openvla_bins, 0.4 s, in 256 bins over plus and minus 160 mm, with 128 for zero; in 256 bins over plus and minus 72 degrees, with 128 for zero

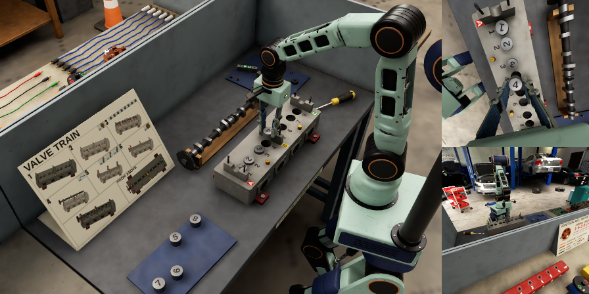R 152 -62 1422, 1 70 71, -80 -42 43, 32. Base. Camera 1140, 0 -70 -72

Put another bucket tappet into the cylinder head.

129 138 139 128 128 128 44 128 128 128
